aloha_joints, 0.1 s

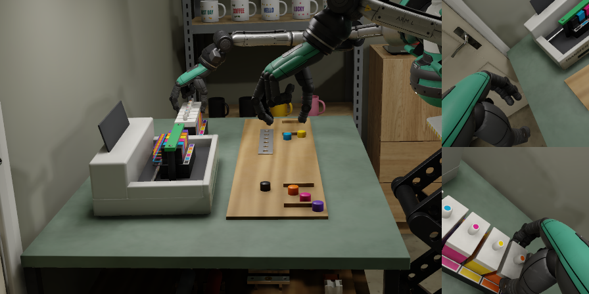R joints 83 42 -71 60 65 -56 16, 709 -322 96, 0 -2 -100, 100 4 0, 51, tips 14 11 124, 24 78 125, 6 78 126, -10 43 56, -22 42 51. L joints 104 98 -77 126 83 -74 30, 431 369 247, 0 0 -100, -100 0 0, 43, tips 15 -18 125, 24 -76 125, 6 -76 125, -10 -40 66, -21 -39 59. Torso joints 225. Base. Camera 433 1466 528, 10 -95 -29, -99 -9 -4
[1.822, 1.708, -1.337, 2.203, 1.445, -1.288, 0.521, 0.45, 0.015, -0.018, 0.125, 0.024, -0.076, 0.125, 0.006, -0.076, 0.125, -0.010, -0.040, 0.066, -0.021, -0.039, 0.059, 1.449, 0.741, -1.235, 1.049, 1.140, -0.976, 0.273, 0.54, 0.014, 0.011, 0.124, 0.024, 0.078, 0.125, 0.006, 0.078, 0.126, -0.010, 0.043, 0.056, -0.022, 0.042, 0.051, 0.225, 0.000, 0.000, 0.000]

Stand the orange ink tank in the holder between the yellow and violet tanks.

[1.822, 1.709, -1.337, 2.203, 1.446, -1.288, 0.521, 0.44, 0.015, -0.018, 0.125, 0.023, -0.075, 0.125, 0.006, -0.076, 0.125, -0.010, -0.040, 0.066, -0.021, -0.039, 0.059, 1.453, 0.743, -1.234, 1.056, 1.138, -0.983, 0.278, 0.55, 0.014, 0.011, 0.124, 0.024, 0.078, 0.125, 0.006, 0.078, 0.126, -0.011, 0.043, 0.055, -0.022, 0.042, 0.050, 0.225, 0.000, 0.000, 0.000]
